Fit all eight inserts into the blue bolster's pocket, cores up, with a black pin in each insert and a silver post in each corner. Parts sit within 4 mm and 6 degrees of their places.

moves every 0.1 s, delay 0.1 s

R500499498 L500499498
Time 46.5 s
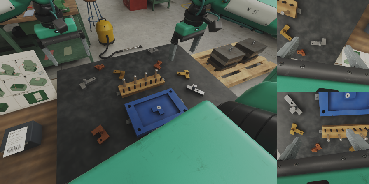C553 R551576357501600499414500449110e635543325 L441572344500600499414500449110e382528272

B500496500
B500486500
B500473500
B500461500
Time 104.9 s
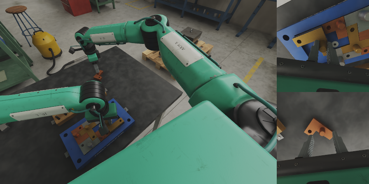C553 R437630394500600500457501590045e521553358 L470628301500600500402500482018e381568275

L500500499
hold
L501498499
hold
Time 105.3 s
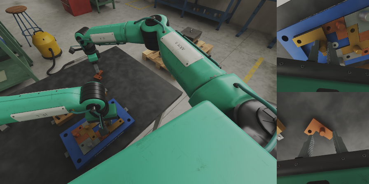C553 R437630394500600500457501590045e521553358 L470629301500600500402500482018e381568274

L500498499
hold
L500498498
L500499498
L501501499
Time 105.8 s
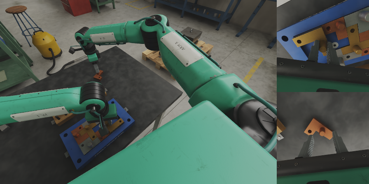C553 R437630394500600500457501590045e521553358 L470629301500600500402500482018e381568274

L501503499
L501503499
L501502499
L501500499
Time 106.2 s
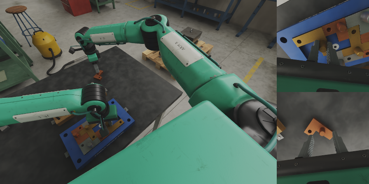C553 R437630394500600500457501590045e521553358 L470631301500600500402499482018e381569274

hold
hold
L500500499500500500510
L500500499500500500507
hold
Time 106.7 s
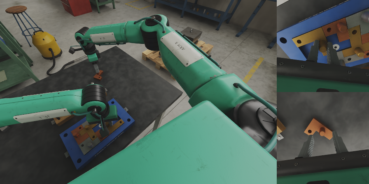C553 R437630394500600500457501590045e521553358 L470632301500600500402500482028e381570274

hold
R501501498 L501495499
R500506497 L501485498
R500511498 L500479499
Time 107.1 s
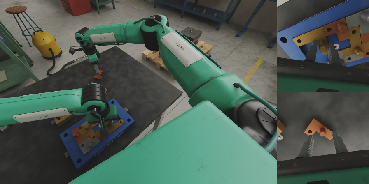C553 R437631393500600500457501590045e521553358 L470630301500600500402500482025e381570274

R500513498 L499480499
R501511498500500500481 L494485499500499500520
R501508499 L484489500500497500500
R500505499 L472492501500492500500
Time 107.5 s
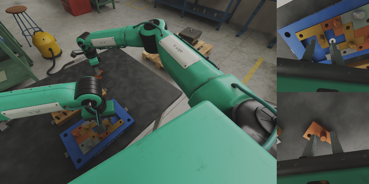C553 R437636393500600499457501590027e520556358 L468622301500600500402500481045e380565274

R500502499 L461495501500484500500
R500500499501500500474 L454497501500476500500
L452498502500470500500
L452498502500468500500
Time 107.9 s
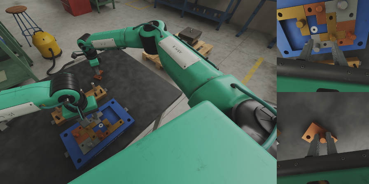C553 R437638393501600500457500590016e520557358 L450620302500600500411500453045e369563262

R501499499 L453499503500468500500
R501495499 L452499503500467500500
R501488499 L453500502500467501500
R502476498500502501500 L452500502500467501500e485496467
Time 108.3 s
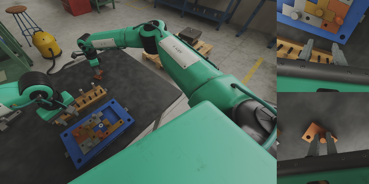C553 R437637393501600500457500590016e520557358 L428620304501600500446500416045e359563245

R503465494500507501500 L454499502501468500500
R505457488500514500500 L453499502501468500500
R509456479499523500500 L453501502500467501500
R513461470499529500500e518471503 L453501502500467501500
